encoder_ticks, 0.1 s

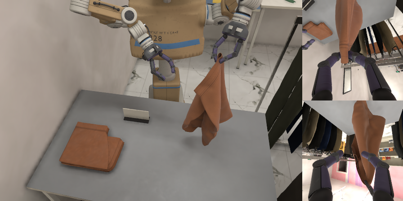R joints 133 23 -107 129 -42 -15 64, 401 -10 464, 55 56 -63, -72 70 0, 46, tips 0 -32 146, 0 31 147. L joints 151 31 -120 89 -58 37 33, 481 200 592, 47 -34 -82, 59 81 0, 0, tips 0 -7 142, 0 -24 145. Torso joints 628. Base. Camera 1207 -50 1177, -67 -3 -74, -1 100 -4
3565,2308,826,3511,1574,1873,2776,46,0,-32,146,0,31,147,3769,2401,681,3058,1389,2466,2428,0,0,-7,142,0,-24,145,628,0,0,2048

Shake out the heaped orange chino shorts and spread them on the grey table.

3545,2289,823,3514,1582,1807,2787,48,0,-33,146,0,32,147,3773,2390,692,3071,1369,2438,2486,0,0,-24,130,0,9,130,628,0,0,2048
